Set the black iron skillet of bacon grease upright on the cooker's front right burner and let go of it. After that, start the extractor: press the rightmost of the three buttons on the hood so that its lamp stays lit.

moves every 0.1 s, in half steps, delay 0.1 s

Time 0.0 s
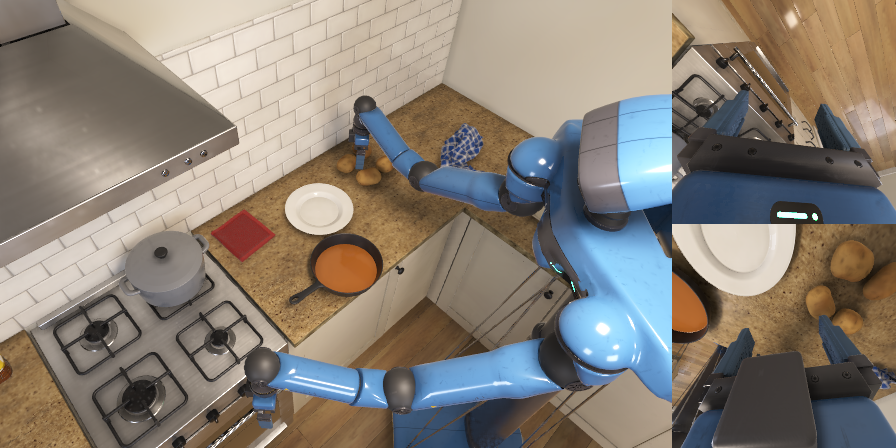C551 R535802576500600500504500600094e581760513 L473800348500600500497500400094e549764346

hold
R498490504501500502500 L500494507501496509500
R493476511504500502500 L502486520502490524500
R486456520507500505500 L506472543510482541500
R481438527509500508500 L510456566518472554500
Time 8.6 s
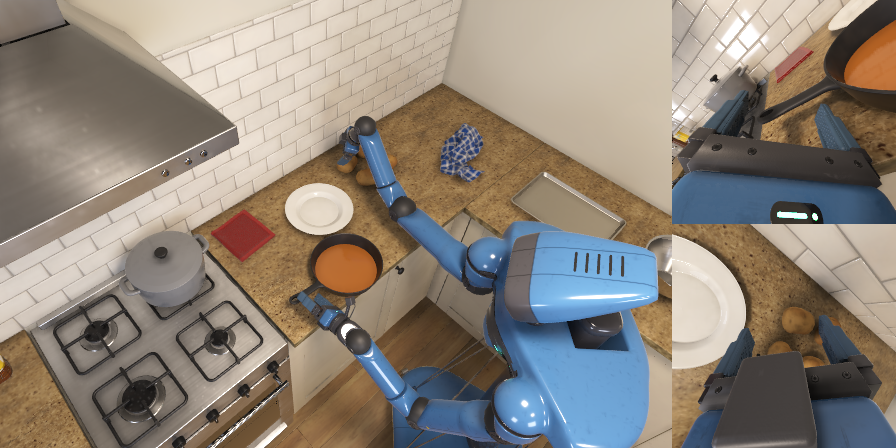C551 R519813597470586541510460591094e573814524 L491842452431509572551576539094e584884371

L465506539506500494500
L476506526508498491500
L488506511512498489500
L498504504516498488500
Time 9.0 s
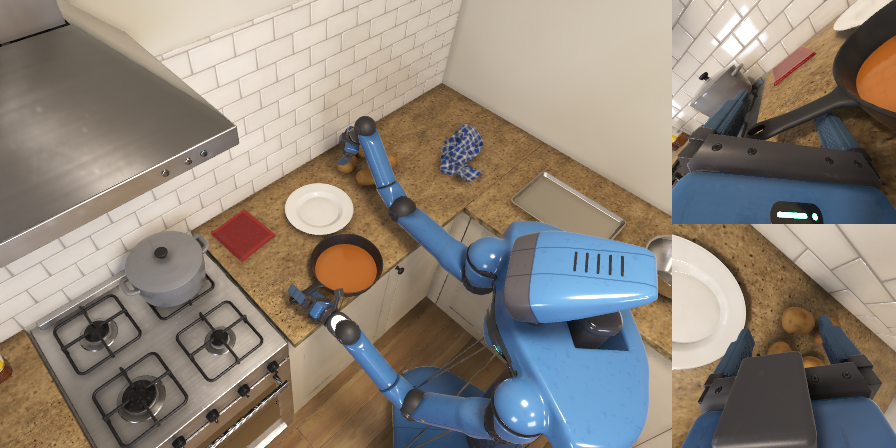C551 R519813597470586541510460591094e573814524 L484844460431509572555572543094e580879376

L500502500519498489500
L502500499519500489478
L501492497517500490500
L501484497521500488500
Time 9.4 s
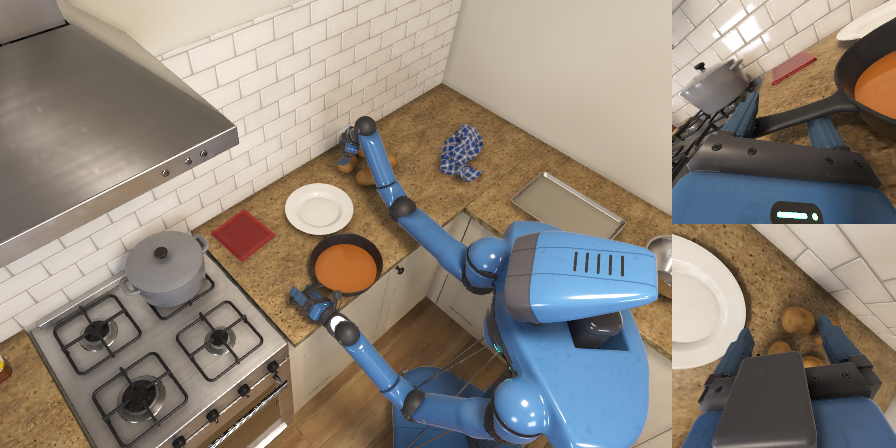C551 R519813598470586541510461591094e573814524 L484845460431505573559563551067e580880375

L502474496523498487500
L503464498523498487500
L505452497523500487500
L507446496525502483500
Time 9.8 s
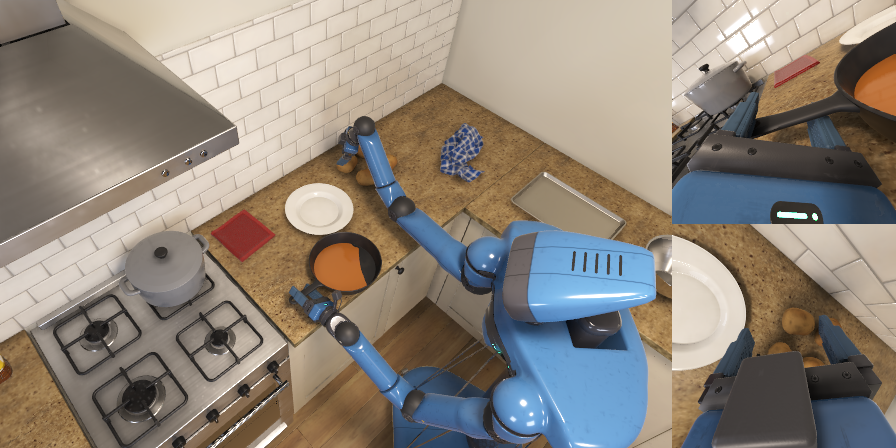C551 R519814598471587541510461591094e573814524 L484842460431502572557563553068e580880376

L506448494
L503460494
L502474496
hold
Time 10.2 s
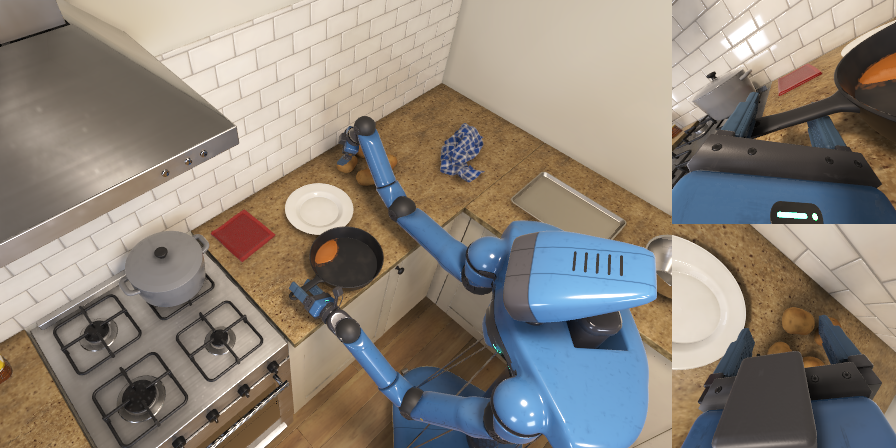C551 R519813598470586541510460591094e573814524 L484836459430501572557562554068e579879377

hold
L501486495
hold
hold
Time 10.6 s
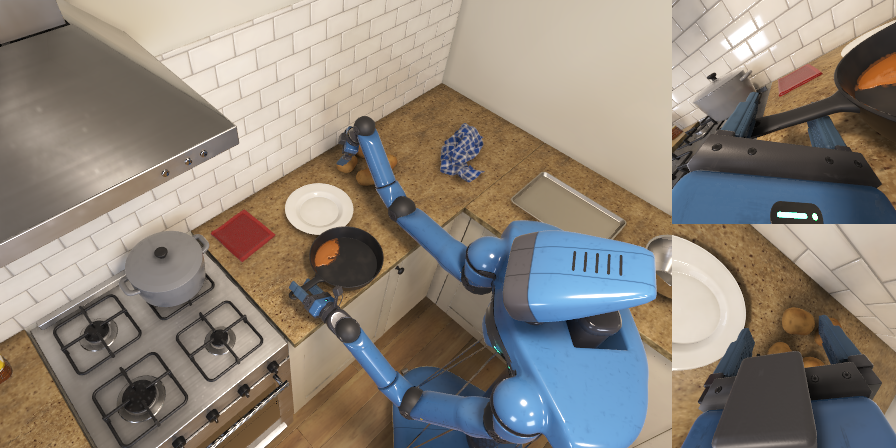C551 R519813598470587541510461591094e573814524 L484836460430501572557562554068e579878377

L497484488521500481500
L484478472524494482500
L464478454525488483500
L453482439522488483500
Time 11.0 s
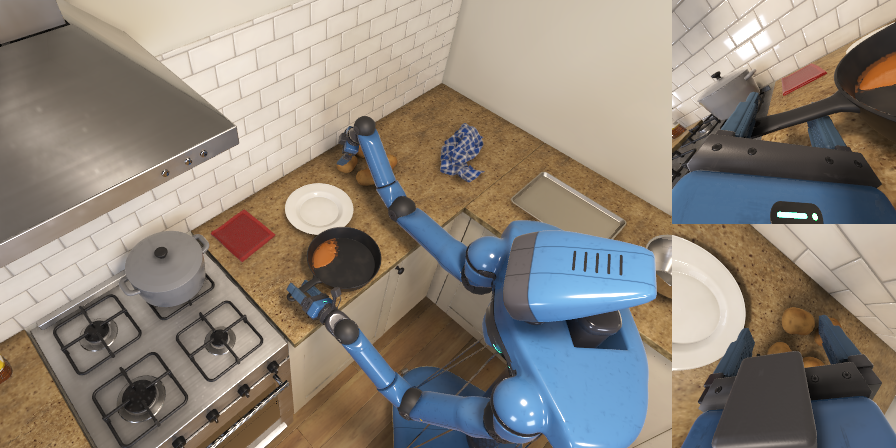C551 R519813598470587541510461591094e573814524 L481834456429500570555562556068e578878376

L442484423522488483500
L433484412523484484500
L428486408525480483500
L430488411523482484500
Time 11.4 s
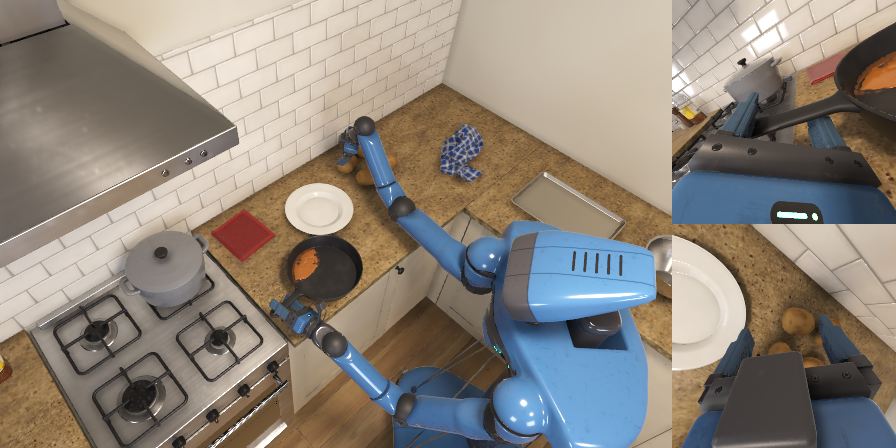C551 R519813597470587541510461591094e573814524 L466834440421499562548561563068e573877371

L433486412524486486500
L432486410524484486500
L433486412524482486500
L434486413525482488500
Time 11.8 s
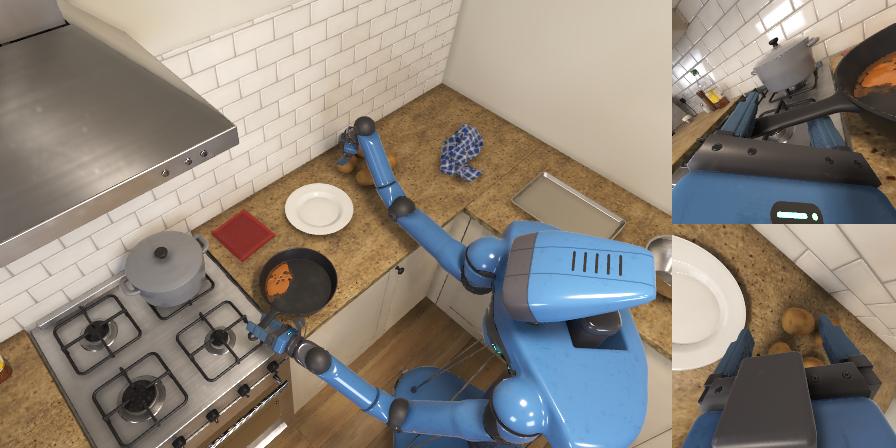C551 R519814598471587541510460591094e573814524 L450834421414499551540561568069e567874366

L436486417525484488500
L436484417525486490500
L437482419526486492500
L439484418527486491500
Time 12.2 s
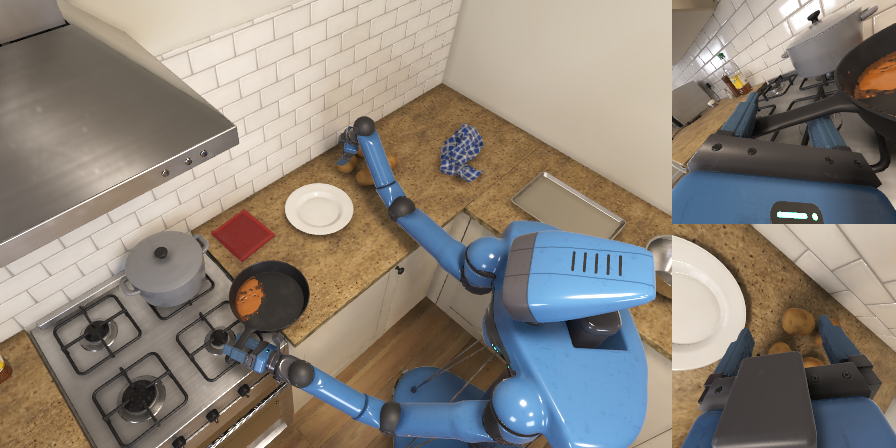C551 R519814598471587541510460591094e573814524 L434834402407499537529561573069e560869362

L440484419527486491500
L441484421526488492500
L445486428527488494500
L450490434528490496500
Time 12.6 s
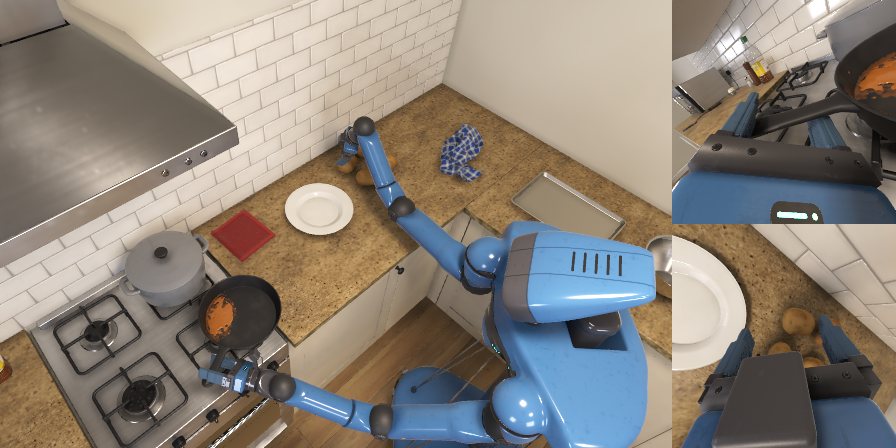C551 R518814597471587541510460591094e573814524 L418835385403499524518562576069e552861357

L459494445528494496500
L469498458528496496500
L483498475528498496500
L495498487
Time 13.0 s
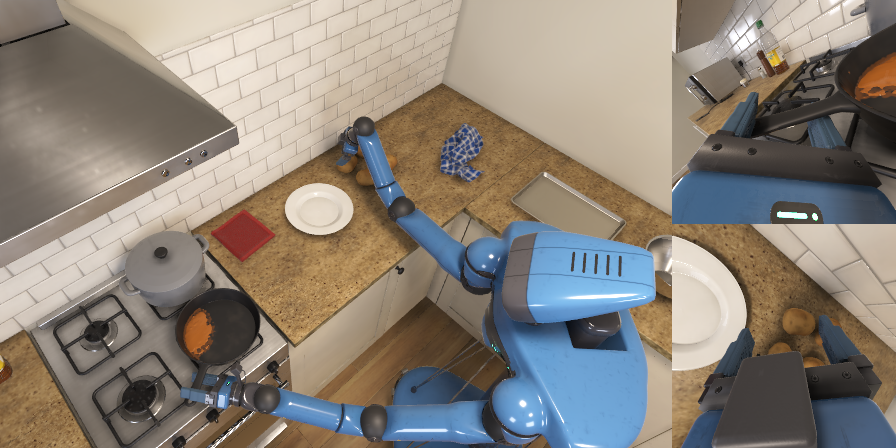C551 R518813597471586541510460591094e573814524 L408838373401499515512562578069e545853354

L503498501524504498500
L504498502519502501500
L504502502512500500500
L502508503503502498500
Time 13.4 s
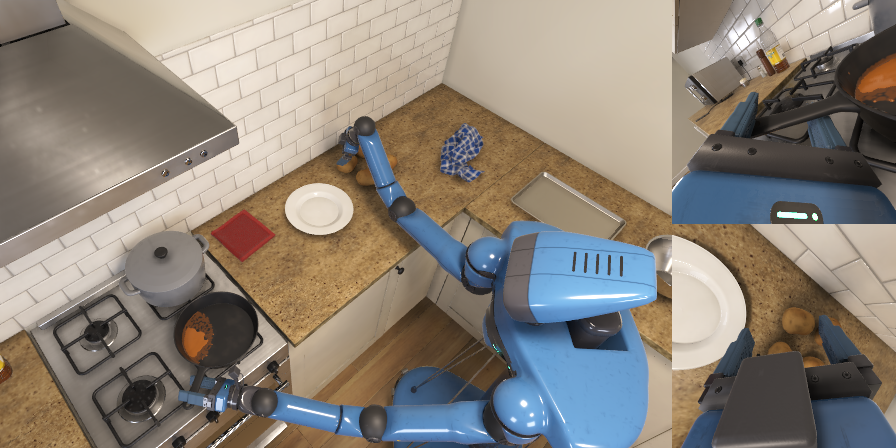C551 R519813597470586541510460591094e573814524 L407840372401499516512563577069e544851353

L502510503505502497500
hold
hold
hold
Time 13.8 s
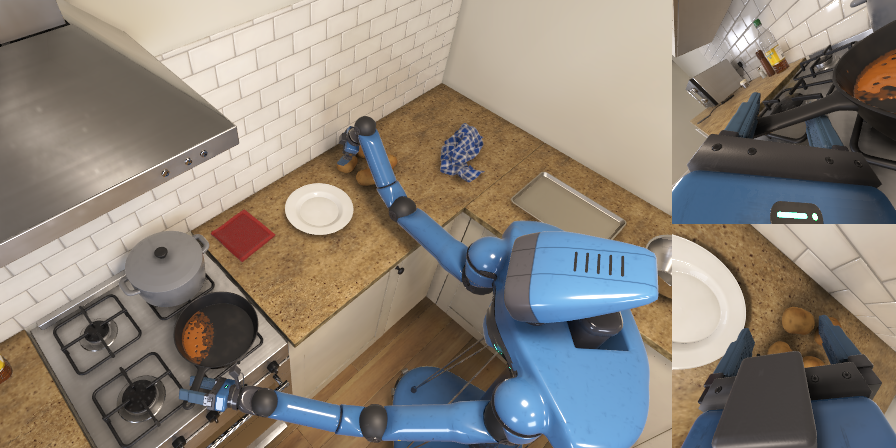C551 R519813597470586541510460591094e573814524 L407840373401500517513565575064e544850353

hold
hold
hold
hold
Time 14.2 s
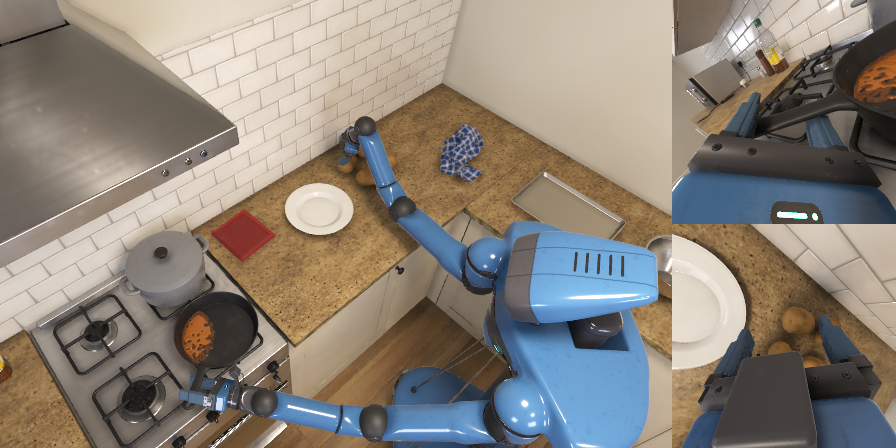C551 R519813597470586541510460591094e573814524 L407840373401500517513564575064e544850353

hold
L501508502508500498530
hold
hold
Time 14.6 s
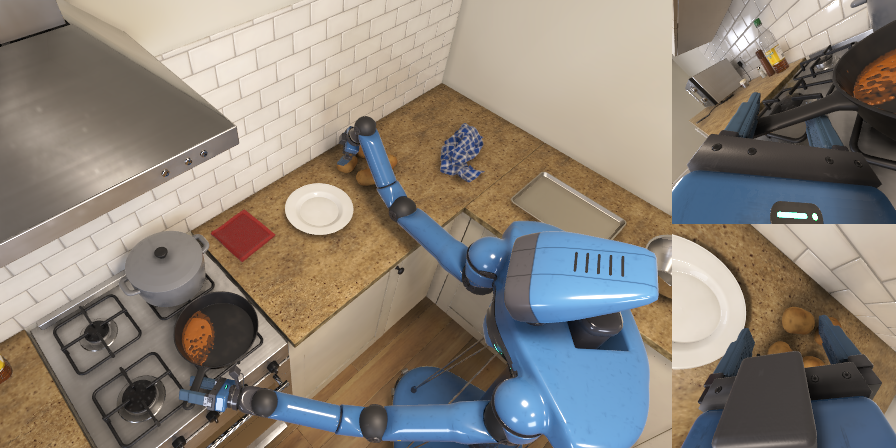C551 R519813597470586541510460591094e573814524 L407840373401499517513564576064e544850353

R500500500
hold
hold
L501500497
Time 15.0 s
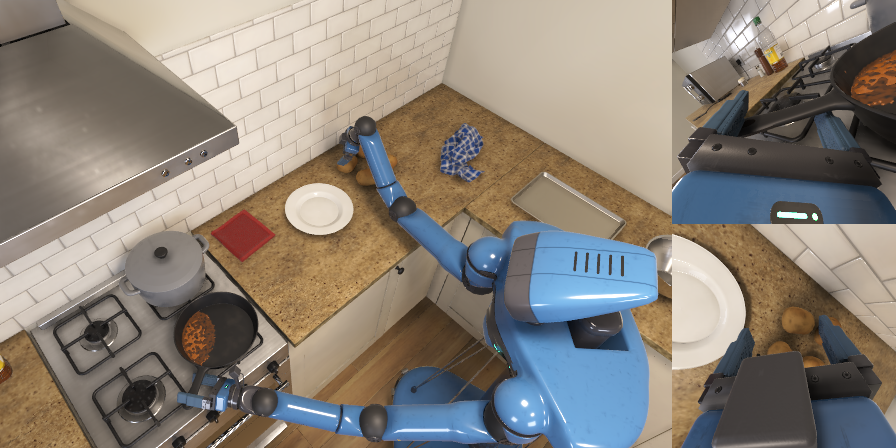C551 R519813597470586541510460591094e573814524 L407841373401500517513562577094e544851353

hold
hold
hold
hold
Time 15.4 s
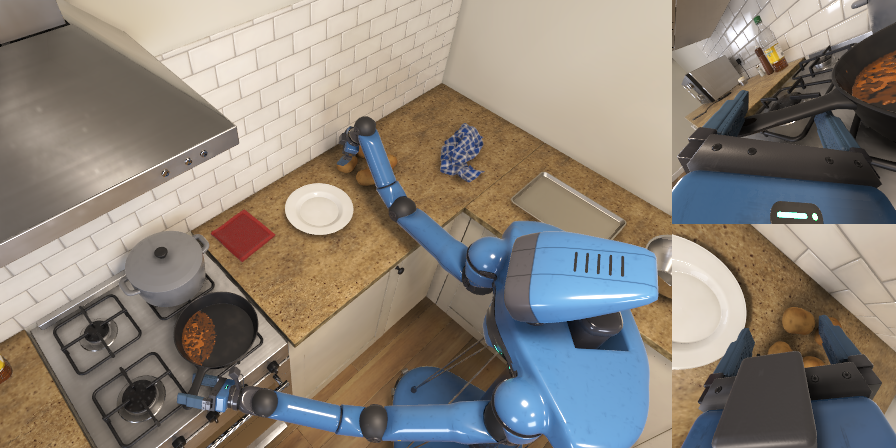C551 R519813597470586541510460591094e573814524 L407841373401500517513562578094e544851353

hold
L517498497
L534496494
L552496491
